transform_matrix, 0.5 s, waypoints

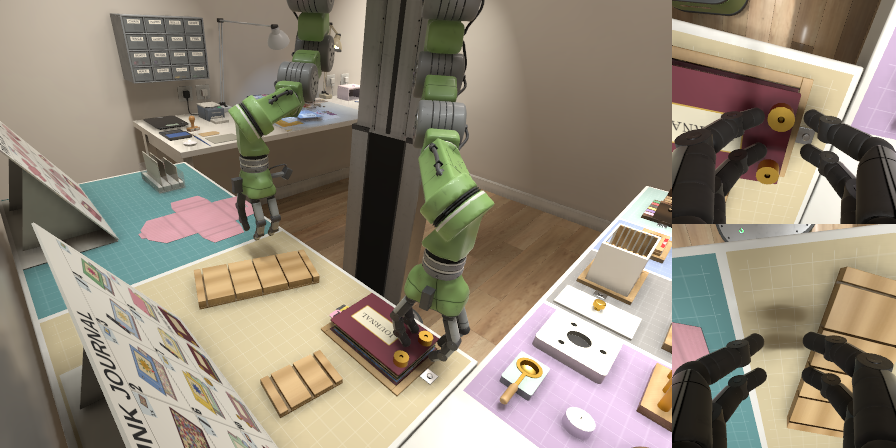R 454 -14 74, 0 0 -100, 22 98 0, 34, tips 18 -25 147, 18 25 147, -18 25 146, -18 -25 147. L 482 436 48, 0 0 -100, -5 100 0, 34, tips 18 25 147, 18 -25 147, -18 -24 147, -18 24 146. Base. Camera 937 581 518, -69 -53 -49, -63 78 5
right matrix: -0.976 0.219 -0.002 0.454 0.219 0.976 0.000 -0.014 0.002 0.000 -1.000 0.074; gripper: 0.034; thumb: 0.018 -0.025 0.147; index: 0.018 0.025 0.147; middle: -0.018 0.025 0.146; ring: -0.018 -0.025 0.147
left matrix: -0.999 -0.054 0.000 0.482 -0.054 0.999 -0.005 0.436 0.000 -0.005 -1.000 0.048; gripper: 0.034; thumb: 0.018 0.025 0.147; index: 0.018 -0.025 0.147; middle: -0.018 -0.024 0.147; ring: -0.018 0.024 0.146
base: 0.000 0.000 0.000

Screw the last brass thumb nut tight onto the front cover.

right matrix: -0.976 0.219 -0.001 0.454 0.219 0.976 0.009 -0.014 0.003 0.009 -1.000 0.073; thumb: 0.018 -0.026 0.147; index: 0.018 0.025 0.146; ring: -0.018 -0.024 0.146
left matrix: -0.394 -0.919 0.002 0.471 -0.919 0.394 -0.001 0.448 0.000 -0.002 -1.000 0.049; thumb: 0.019 0.024 0.147; index: 0.018 -0.026 0.147; middle: -0.018 -0.025 0.147; ring: -0.018 0.025 0.147
base: 0.000 0.001 0.000
